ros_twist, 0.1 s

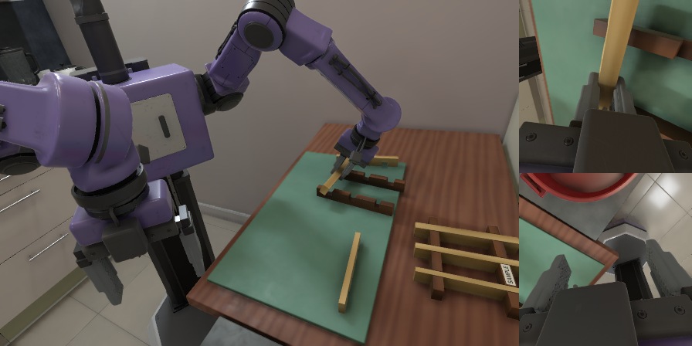R 536 -55 237, 0 1 -100, -21 -98 0, 94. L 299 461 66, -43 -20 -88, 80 36 -48, 18. Base. Camera 835 -24 520, -78 35 -52, 48 87 -14

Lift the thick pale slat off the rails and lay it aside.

right_twist: {linear: {x: 0.000, y: 0.000, z: 0.000}, angular: {x: 0.00, y: 0.00, z: 0.00}}
right_gripper: {position: 0.094}
left_twist: {linear: {x: -0.010, y: -0.009, z: 0.003}, angular: {x: 0.26, y: -0.63, z: 0.00}}
left_gripper: {position: 0.000}
cmd_vel: {linear: {x: 0.000, y: 0.000}, angular: {z: 0.00}}
